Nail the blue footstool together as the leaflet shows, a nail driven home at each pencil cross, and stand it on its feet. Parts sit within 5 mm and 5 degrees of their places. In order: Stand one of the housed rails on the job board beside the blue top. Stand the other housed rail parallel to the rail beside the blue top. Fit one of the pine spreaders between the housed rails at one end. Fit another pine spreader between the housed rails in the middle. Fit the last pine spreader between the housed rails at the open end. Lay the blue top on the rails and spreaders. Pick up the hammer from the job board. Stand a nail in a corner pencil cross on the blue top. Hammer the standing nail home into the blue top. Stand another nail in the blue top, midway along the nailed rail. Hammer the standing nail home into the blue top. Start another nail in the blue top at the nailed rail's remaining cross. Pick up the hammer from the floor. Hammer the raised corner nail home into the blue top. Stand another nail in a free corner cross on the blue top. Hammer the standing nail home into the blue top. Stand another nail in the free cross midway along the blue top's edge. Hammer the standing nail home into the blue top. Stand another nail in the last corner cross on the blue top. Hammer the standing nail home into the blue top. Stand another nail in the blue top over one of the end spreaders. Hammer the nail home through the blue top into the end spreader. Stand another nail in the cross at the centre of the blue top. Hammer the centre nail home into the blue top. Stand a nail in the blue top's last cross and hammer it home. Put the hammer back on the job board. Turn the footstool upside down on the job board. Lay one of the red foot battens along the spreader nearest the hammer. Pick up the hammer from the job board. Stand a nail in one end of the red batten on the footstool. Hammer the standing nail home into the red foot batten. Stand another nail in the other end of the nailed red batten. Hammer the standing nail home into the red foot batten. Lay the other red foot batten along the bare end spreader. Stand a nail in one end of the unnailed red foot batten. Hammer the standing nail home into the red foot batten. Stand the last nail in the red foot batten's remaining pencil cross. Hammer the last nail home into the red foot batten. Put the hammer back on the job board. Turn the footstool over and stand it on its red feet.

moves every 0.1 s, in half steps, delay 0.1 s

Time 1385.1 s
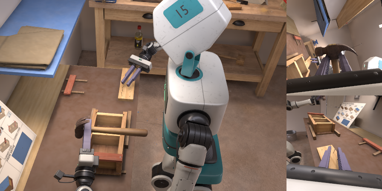C542 R493769570449534421416500555024e588702612 L462716447494473596514404474031e537754367

L488732527452500440500e521480472
L499548504492500488500e508494491
L510344480528498543500e483508514
L507322477537500543500
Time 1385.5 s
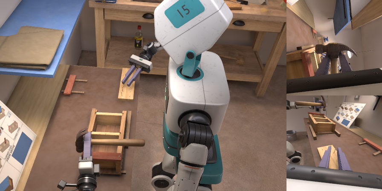C542 R493769570449534421416500555024e588703612 L461723448492478597508403479030e538753366

L509446495509502514500
L493636519472500465500
L487732525453500439500e523482474
L499546503492500488500e508494491
